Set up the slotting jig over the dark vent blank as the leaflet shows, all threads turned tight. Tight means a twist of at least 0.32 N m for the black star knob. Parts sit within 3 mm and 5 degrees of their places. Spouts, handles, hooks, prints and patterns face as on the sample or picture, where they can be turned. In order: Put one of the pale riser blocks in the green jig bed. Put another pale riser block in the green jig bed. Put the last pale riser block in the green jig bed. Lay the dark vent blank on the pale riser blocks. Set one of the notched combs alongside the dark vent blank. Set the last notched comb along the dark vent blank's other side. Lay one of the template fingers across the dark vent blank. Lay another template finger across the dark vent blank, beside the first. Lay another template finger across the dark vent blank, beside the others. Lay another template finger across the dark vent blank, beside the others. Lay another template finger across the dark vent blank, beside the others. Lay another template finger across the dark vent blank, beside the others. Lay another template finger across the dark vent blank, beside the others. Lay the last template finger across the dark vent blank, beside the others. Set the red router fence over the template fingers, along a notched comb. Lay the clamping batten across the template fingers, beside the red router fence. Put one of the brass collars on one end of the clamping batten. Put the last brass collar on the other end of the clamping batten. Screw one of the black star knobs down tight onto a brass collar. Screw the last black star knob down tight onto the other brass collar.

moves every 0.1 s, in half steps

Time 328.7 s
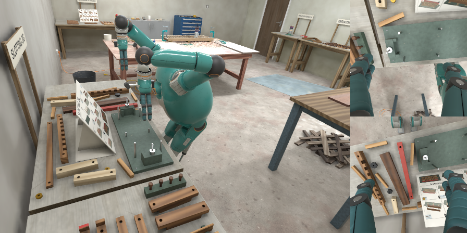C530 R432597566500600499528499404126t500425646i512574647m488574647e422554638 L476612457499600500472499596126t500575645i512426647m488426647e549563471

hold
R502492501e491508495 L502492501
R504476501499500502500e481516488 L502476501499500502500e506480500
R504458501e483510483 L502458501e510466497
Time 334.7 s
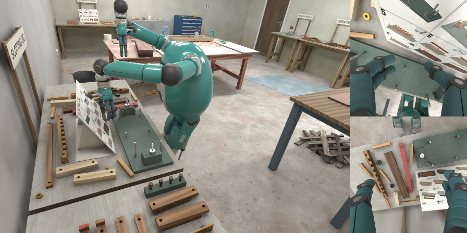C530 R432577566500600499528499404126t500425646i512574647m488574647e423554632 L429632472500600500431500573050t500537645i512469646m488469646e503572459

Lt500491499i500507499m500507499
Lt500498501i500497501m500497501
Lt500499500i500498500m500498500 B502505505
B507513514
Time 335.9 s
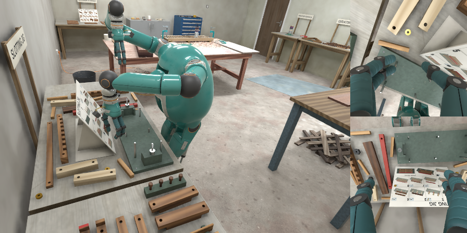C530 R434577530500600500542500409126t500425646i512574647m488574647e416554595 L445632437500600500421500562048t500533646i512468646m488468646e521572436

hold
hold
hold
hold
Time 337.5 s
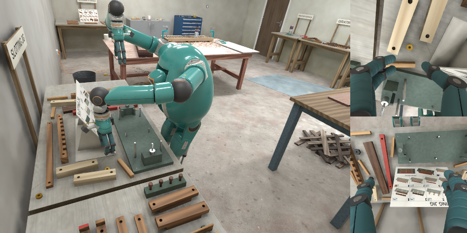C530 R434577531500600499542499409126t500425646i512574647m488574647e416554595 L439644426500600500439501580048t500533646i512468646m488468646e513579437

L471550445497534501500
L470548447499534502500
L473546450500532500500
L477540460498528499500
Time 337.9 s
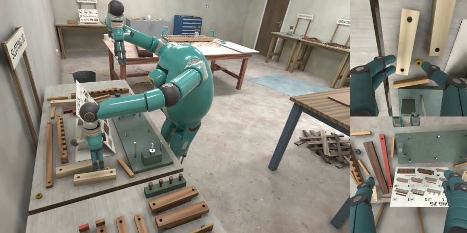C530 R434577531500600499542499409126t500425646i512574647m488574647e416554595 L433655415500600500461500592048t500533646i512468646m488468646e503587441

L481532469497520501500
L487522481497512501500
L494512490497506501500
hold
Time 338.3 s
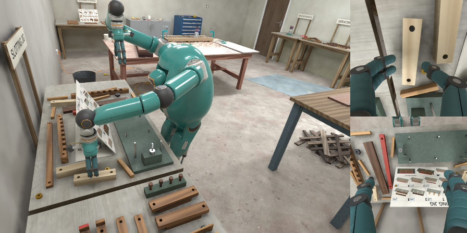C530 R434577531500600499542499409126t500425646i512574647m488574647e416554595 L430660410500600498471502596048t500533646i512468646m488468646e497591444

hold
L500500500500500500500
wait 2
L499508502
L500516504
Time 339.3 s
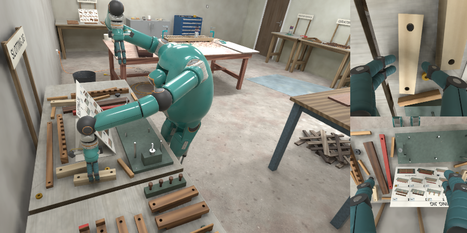C530 R434577531500600499542499409126t500425646i512574647m488574647e416554595 L430668411501600499471502596048t500533646i512468646m488468646e495595446

L502522501t500495500i500505500m500505500
L502514501t500495500
Lt500495500i500505500m500505500
Lt500495500i500505500m500505500
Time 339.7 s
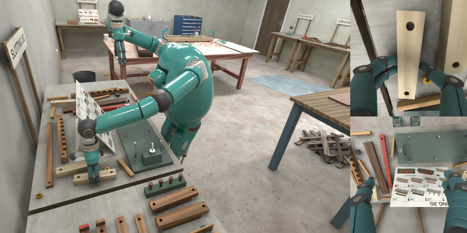C530 R434577531500600499542499409126t500425646i512574647m488574647e416554595 L431671411501600498471502596037t500527646i512473646m488473646e495596446

Lt500495500
Lt500499500i500501500m500500501
Lt500487496i500509498m500509498
Lt500475490i500519494m500519494
L500498500t500466483i500526490m500527489
L502484501
L504466500t500467484i500527489m500527489
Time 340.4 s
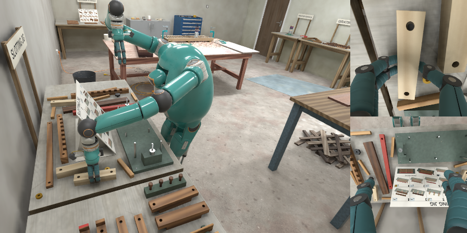C530 R434577531500600499542499409126t500425646i512574647m488574647e416554595 L431670412501600498471502596031t500523645i512475646m488476647e496596446

L513438505
L524418514502502501500
L536410525
L546412537
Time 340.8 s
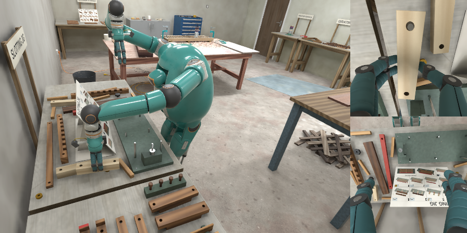C530 R434577531500600499542499409126t500425646i512574647m488574647e416554595 L434657413500600499472501596031t500523645i512475646m488476646e506586440

L551422552
L553432564501498498500
L551448577501494498500
L548462586500492500500
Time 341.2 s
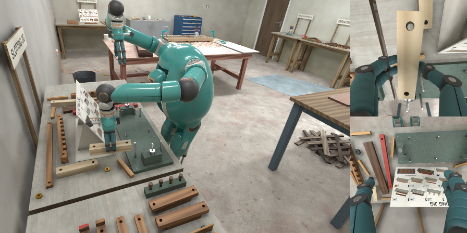C530 R434577531500600499542499409126t500425646i512574647m488574647e416554595 L445640425500600498471502596031t500523645i512475646m488476646e521576436

L545478596503492499500
L540490600503492499500e531478499
L534502604501490498500
L528512605501490498500
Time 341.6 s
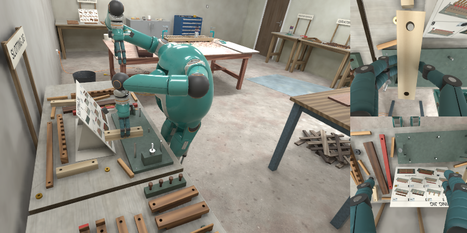C530 R434577531500600499542499409126t500425646i512574647m488574647e416554595 L456637449501600498464502593031t500523645i512475646m488476646e529572435

L522520604503492499500
L520528603502494501500
L518536602502494501500
L515542600
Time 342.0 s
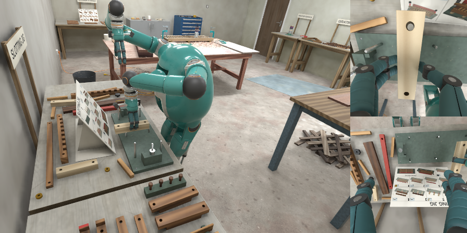C530 R434577531500600499542499409126t500425646i512574647m488574647e416554595 L460643471500600498459502591031t500523645i512475646m488476646e525574435

L510544593501496498500e448524507
L508546585e444526510
L506540567
L507534550
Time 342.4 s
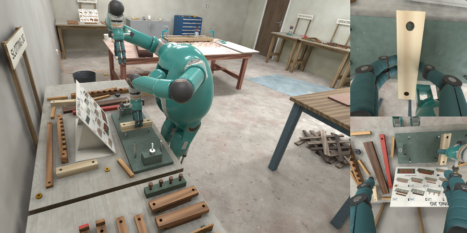C530 R434577531500600499542499409126t500425646i512574647m488574647e416554595 L462651488501600498458502591031t500523645i512475646m488476646e514580437

L503520527
L502512513
L500506504
Lt500469485m500528489
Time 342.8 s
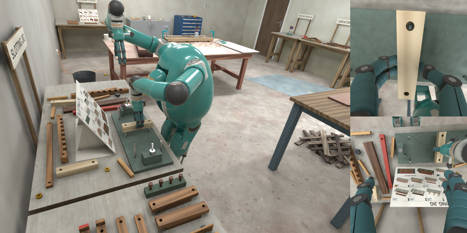C530 R434577531500600499542499409126t500425646i512574647m488574647e416554595 L463656493501600499458502591031t500523645i512475646m488476646e511583438

hold
hold
L500502500
L500506500500502500500
L500510500497502501500
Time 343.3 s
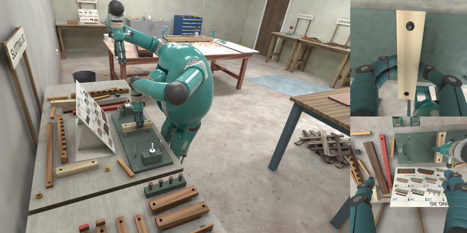C530 R434577531500600499542499409126t500425646i512574647m488574647e416554595 L463656493501600499458502591031t500523645i512476646m488476647e510583438

L500512500
L502514501
L503514499
L500516500
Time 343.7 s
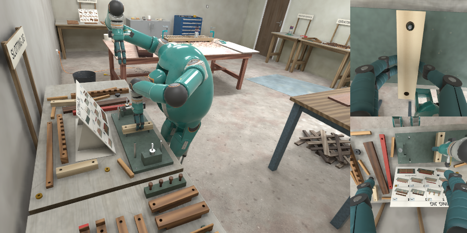C530 R434577531500600499542499409126t500425646i512574647m488574647e416554595 L463659493501600497459503591031t500523645i512476646m488476647e510585438

L500520500
L500524500
L500526500
L500520500
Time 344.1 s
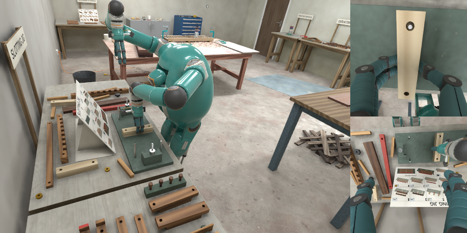C530 R434577531500600499542499409126t500425646i512574647m488574647e416554595 L463665493501600498458503591031t500523645i512476646m488476647e510588438

L500512500
hold
hold
hold
L500500500t500483495i500514496m500515496
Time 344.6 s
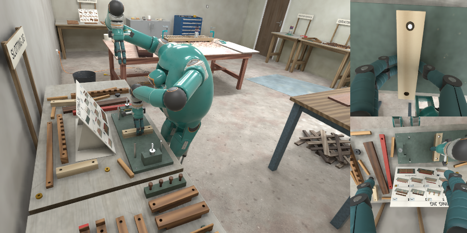C530 R434577531500600499542499409126t500425646i512574647m488574647e416554595 L463666493501600497458503591031t500523645i512476646m488476646e509589439

L500502500t500501500i500501500m500501500
Lt500501500i500499500m500499500
L500500500t500502500i500497500m500497500
L500494500t500503500i500496500m500496500
L498486499498500499500t500505500i500495500m500495500
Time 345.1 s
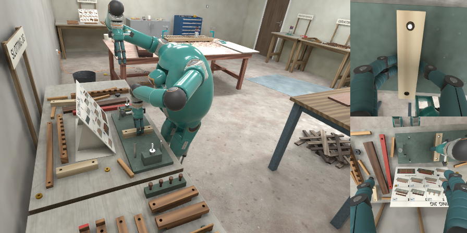C530 R434577531500600499542499409126t500425646i512574647m488574647e416554595 L463666493501600498458503591037t500527645i512473647m488473647e509589439

L496472491498494499500t500506500
L494460483500488500500t500504500
L487454470500478500500
L482458458500468500500
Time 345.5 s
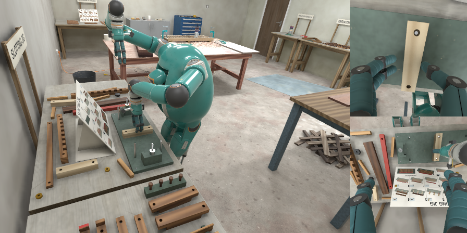C530 R434577531500600499542499409126t500425646i512574647m488574647e416554595 L461658489501600497450503587046t500532645i512469647m488469647e512585438

L482464451500464500500
L483470449500462500500e524474495
L483476449500462500500e518478496
L483480449500462500500e518484496
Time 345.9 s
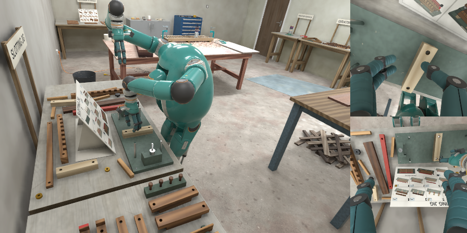C530 R434577531500600499542499409126t500425646i512574647m488574647e416554595 L457651478502600498428503569046t500532645i512469647m488469647e516579437

L484484447500462500500
L484484447500462500500
L485488448500462500500
L486488451500462500500
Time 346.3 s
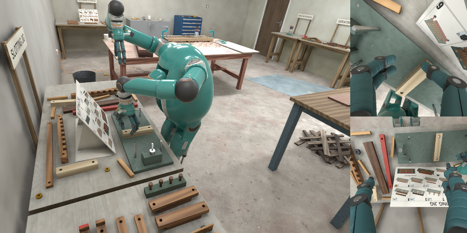C530 R434577531500600499542499409126t500425646i512574647m488574647e416554595 L454648467503600499411503546046t500532645i512469647m488469647e520578436

L486490451500462500500
L485492453500464500500
L485494453498464499500
L485494453498462499500
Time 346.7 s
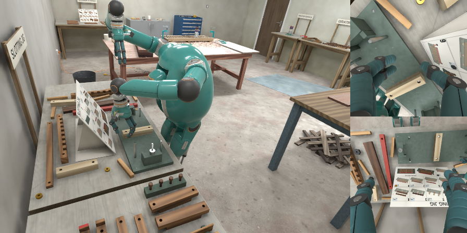C530 R434577531500600499542499409126t500425646i512574647m488574647e416554595 L451646457503600500402503520046t500532645i512469647m488469647e521577436

L486494455499462502500
L486496455499462502500
L488498456500462500500
L487500458500462500500
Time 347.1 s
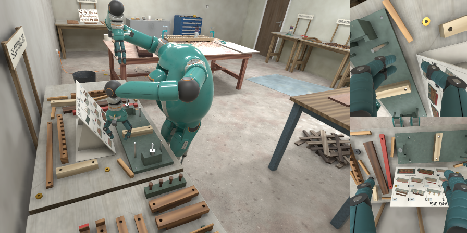C530 R434577531500600499542499409126t500425646i512574647m488574647e416554595 L448645448503600501400503495046t500532645i512469647m488469647e520578436

L486500460500462500500
L486500460498462499500
L485502462498462499500
L487502463499462502500
